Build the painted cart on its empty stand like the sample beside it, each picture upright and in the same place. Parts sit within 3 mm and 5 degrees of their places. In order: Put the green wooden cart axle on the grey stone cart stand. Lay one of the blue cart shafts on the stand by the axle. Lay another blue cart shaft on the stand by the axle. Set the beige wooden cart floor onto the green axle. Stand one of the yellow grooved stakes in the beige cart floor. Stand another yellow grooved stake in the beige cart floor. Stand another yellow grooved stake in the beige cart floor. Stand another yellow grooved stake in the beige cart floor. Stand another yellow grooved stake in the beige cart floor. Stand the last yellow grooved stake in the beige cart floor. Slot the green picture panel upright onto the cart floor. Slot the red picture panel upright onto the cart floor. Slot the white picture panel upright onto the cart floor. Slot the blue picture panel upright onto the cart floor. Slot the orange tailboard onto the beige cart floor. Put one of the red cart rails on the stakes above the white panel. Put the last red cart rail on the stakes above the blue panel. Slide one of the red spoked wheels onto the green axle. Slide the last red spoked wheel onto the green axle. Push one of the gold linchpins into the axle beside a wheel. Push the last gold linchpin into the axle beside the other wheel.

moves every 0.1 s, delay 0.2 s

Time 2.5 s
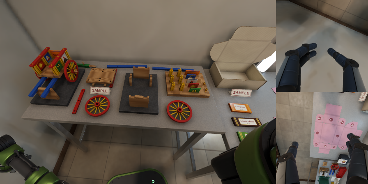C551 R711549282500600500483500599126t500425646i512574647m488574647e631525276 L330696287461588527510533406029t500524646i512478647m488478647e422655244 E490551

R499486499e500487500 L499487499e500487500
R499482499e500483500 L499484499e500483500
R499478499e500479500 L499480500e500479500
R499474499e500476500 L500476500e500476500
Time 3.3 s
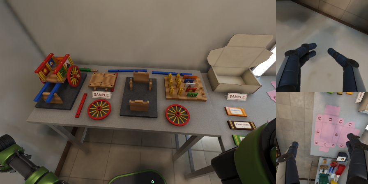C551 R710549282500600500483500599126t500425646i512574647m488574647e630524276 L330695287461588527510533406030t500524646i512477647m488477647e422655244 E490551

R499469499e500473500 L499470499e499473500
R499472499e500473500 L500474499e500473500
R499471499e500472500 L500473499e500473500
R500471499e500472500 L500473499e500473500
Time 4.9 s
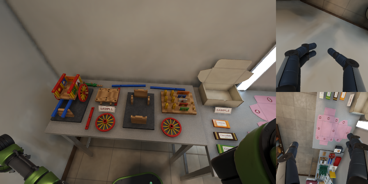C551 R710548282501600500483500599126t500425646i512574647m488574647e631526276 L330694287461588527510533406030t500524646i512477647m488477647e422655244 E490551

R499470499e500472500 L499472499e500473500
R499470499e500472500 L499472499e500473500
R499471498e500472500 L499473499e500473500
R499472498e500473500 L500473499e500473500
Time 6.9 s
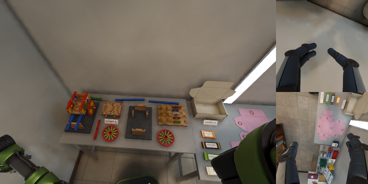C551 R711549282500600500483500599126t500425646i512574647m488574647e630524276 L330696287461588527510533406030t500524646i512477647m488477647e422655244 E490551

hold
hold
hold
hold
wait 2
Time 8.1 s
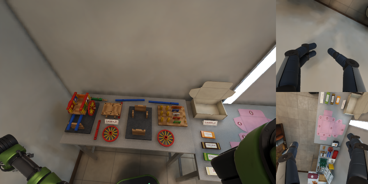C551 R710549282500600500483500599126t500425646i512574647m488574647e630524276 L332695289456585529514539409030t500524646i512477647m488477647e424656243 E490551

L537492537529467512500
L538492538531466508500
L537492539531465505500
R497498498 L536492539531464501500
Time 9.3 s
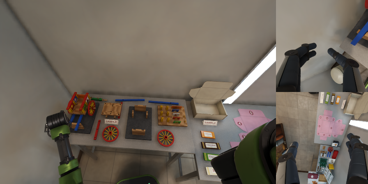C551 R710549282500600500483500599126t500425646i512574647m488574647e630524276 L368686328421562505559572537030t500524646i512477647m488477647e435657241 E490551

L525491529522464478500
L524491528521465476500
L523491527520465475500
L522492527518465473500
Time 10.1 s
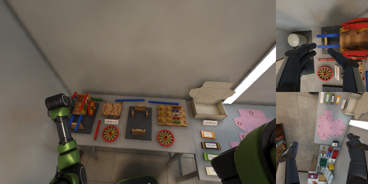C551 R710549282500600500483500599126t500425646i512574647m488574647e630524276 L387681348472596493517512598030t500524646i512477647m488477647e429653258 E490551

L510496512507483484500
L506497506504491491500
hold
R498499498
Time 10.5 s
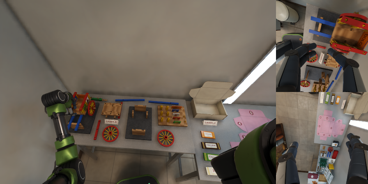C551 R710549282500600500483500599126t500425646i512574647m488574647e630524276 L393679355498600499490501600030t500524646i512477647m488477647e427652262 E490551

hold
L499500498
hold
hold
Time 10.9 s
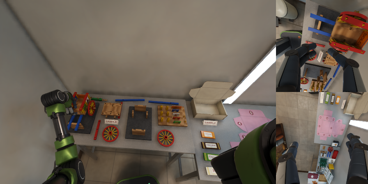C551 R710549282500600500483500599126t500425646i512574647m488574647e630524276 L393679356500600500488500599030t500524646i512477647m488477647e426652263 E490551

hold
hold
hold
L499499498
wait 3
B503502498
B511507491
B522514482
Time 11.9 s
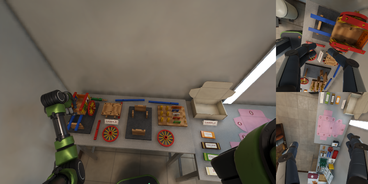C551 R710549282500600500483500599126t500425646i512574647m488574647e630525276 L393679355500600500488500599030t500524646i512477647m488477647e426652262 E490551

B534522473
B543527466
B549531461
B552533459
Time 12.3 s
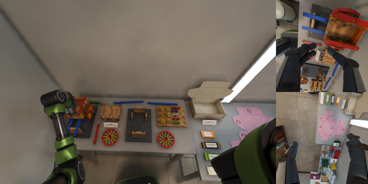C551 R710549283500600500483500599126t500425646i512574647m488574647e627525279 L392678356500600501488499599030t500524646i512477647m488477647e423652268 E490551

L500500500 B553533459
Re500498499 B550530461
B543526465
B534521472
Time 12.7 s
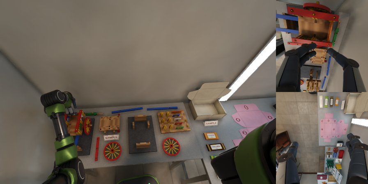C551 R710548282501600500483500599126t500425646i512574647m488574647e632525276 L394679355500600500488500599030t500524646i512477647m488477647e428652262 E490551

B524515480
B513508490
hold
hold
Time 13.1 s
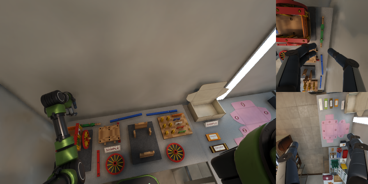C552 R711549281500600500483500599126t500425646i512574647m488574647e631524274 L394679354500600500489500599030t500524646i512477647m488477647e428652260 E490551

hold
hold
hold
hold
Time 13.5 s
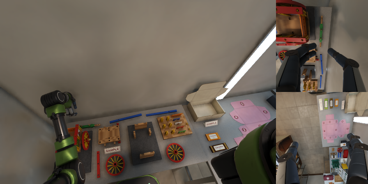C551 R711549282500600500483500599126t500425646i512574647m488574647e630524276 L393679355500600500488499599030t500524646i512477647m488477647e426652262 E490551

hold
hold
hold
hold
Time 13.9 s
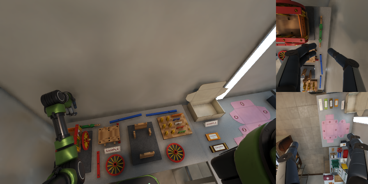C552 R710549282500600500483500599126t500425646i512574647m488574647e630524275 L393679355500600500488500599030t500524646i512477647m488477647e427652262 E490551

hold
R499499500500500499500t500501500i500499500m500499500
R504499507502502495500t500509500i500491500m500491500
R512498514504503489500t500512500i500488500m500488500e505515506
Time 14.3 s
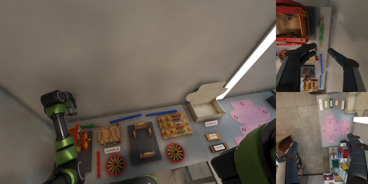C551 R710549282500600500483500599126t500425646i512574647m488574647e630524276 L393679355500600500488500599030t500524646i512477647m488477647e426652262 E490551

R523498524508506482500t500511499i500489499m500489499e507526509
R531497534512508475500t500510499i500490499m500490499e509536514
R536494545518511468500t500511500i500489500m500489500
R536491555522513463500t500512500i500488500m500488500
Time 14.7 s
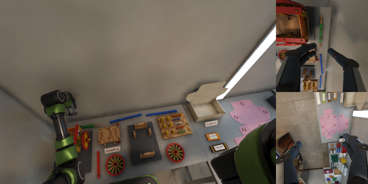C551 R715549287512599504486498599108t500437646i512562647m488562647e632528277 L393679355500600500488500599030t500524646i512477647m488477647e427652262 E490551

R528487559527515461500t500512500i500488500m500488500
R518485560531515462500t500512500i500488500m500488500
R505484556534514465500t500512500i500488500m500488500
R494483552537513467500t500512500i500488500m500488500
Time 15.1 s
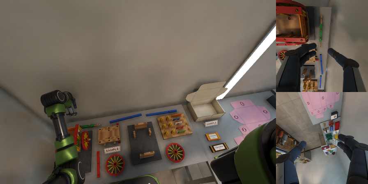C551 R729546306553582521497477597081t500450645i512548647m488548647e634547285 L393679355500600500488500599030t500524646i512477647m488477647e426652262 E490551

R481484547540512471500t500512500i500488500m500488500
R471487543543512474500t500512500i500488500m500488500
R461492538545510479500t500512500i500488500m500488500
R454497534547509482500t500503500i500498500m500498500
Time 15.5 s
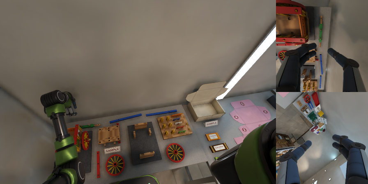C551 R730540326584540537494439579052t500465646i512534647m488534647e632571293 L393679355500600500488500599030t500524646i512477647m488477647e426652262 E490551

R446504529549508487500t500510497i500492498m500492498
R441512524550506492500t500502500i500498500m500498500
R437521520550504498500t500509497i500492498m500492498
R436529518550503503500t500500501i500499501m500499501
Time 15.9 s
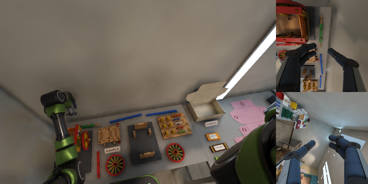C551 R715538340593498536484408536033t500475645i512525646m488525646e622595300 L393679355500600500488500599030t500524646i512477647m488477647e427652262 E490551

R435539517550502509500t500505499i500496499m500496499
R436547518549501514500t500511497i500491498m500491498
R437556519545500519500t500501500i500498500m500498500
R439562521542500522500t500494502i500503501m500503501 L499500499
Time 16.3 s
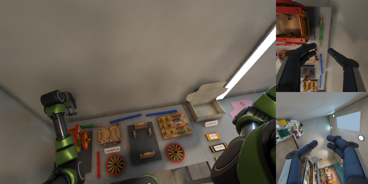C551 R690549348595480522487405470020t500482644i512519646m488519646e602621302 L393679355500600500488500599030t500524646i512477647m488477647e427652262 E490551

R442566522537499525500i500505502m500505502 L499505498500500498500
R445568523532499528500 L498512497499500497500
R446569523527499529500 L496524496499499494500
R447569523523499530500i500501500m500501500 L495534495498499491500
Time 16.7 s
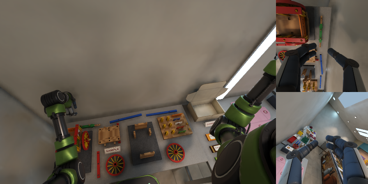C551 R672569355598494516507427431022t500480645i512519646m488519646e589633299 L393679355500600500488500599030t500524646i512477647m488477647e427652262 E490551

R447569523519500530500 L494540495498499489500
R447569522516500531500 L494540495498499489500
R446569521513501531500 L494536496498499491500
R445569520511501531500 L496531496498499492500
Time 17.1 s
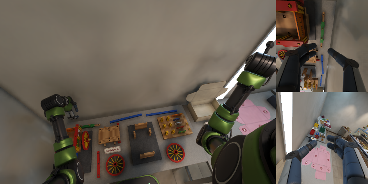C551 R653594364595524520528458414025t500478645i512520646m488520646e577642294 L393690354510599498488504599030t500524646i512477647m488477647e426652261 E490551

R444568517508502530500 L497522497
R443568515506502530500 L498514497500500497500
R442567512504503530500 L499506498500500498500
R440566509502504530500
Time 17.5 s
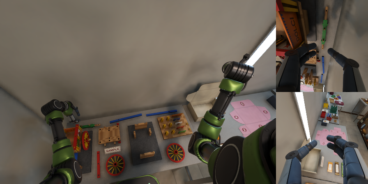C551 R631623373579557524538486409025t500478645i512520646m488520646e566649286 L391702353520598495487508599030t500524646i512477647m488477647e424651262 E490551

R439565506500505529500 L500500499
R438565503498505529500
R437564500496505528500
R436564496495506528500
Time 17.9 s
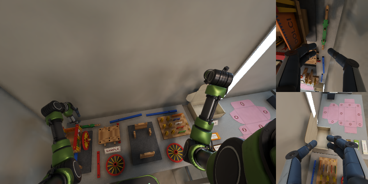C551 R609647377555581522535502406025t500478645i512520646m488520646e559652280 L391703352522597495487508599030t500524646i512477647m488477647e423651262 E490551

R436562492493507527500
R437560488492508526500
R443554486491507524500
R451545486492507520500
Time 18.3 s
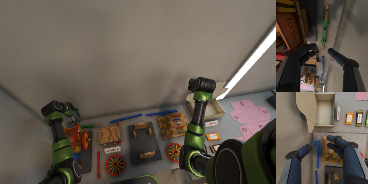C551 R588668376530594515528506404025t500478645i512520646m488521646e556654276 L391703352522597495487508599030t500524646i512477647m488477647e423651262 E490551

R462534488493505515500
R473525490495504511500
R485514493497502506500
R494506496
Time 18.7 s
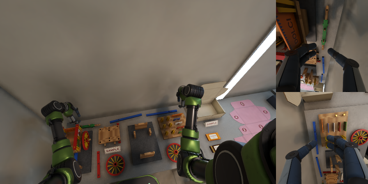C551 R569685371506600503518502402025t500478645i512521646m488521646e553655271 L391703352522597495487508599030t500524646i512477647m488477647e423651262 E490551

hold
hold
hold
hold
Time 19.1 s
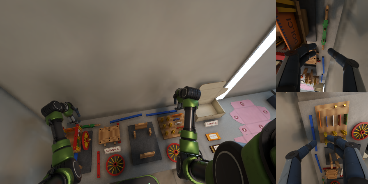C551 R565689370500600500516500401025t500478645i512521646m488521646e553655270 L391704352522597495487508599030t500524646i512477647m488477647e423651262 E490551

hold
R500498499 L501499500
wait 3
L500503499
L501509498
L501519498
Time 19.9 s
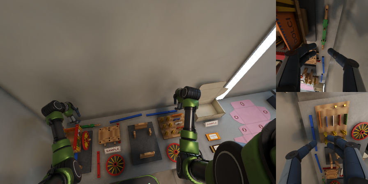C551 R565689370500600500516500401025t500478645i512521646m488521646e553655270 L391703353522597495487508599030t500524646i512477647m488477647e423651262 E490551

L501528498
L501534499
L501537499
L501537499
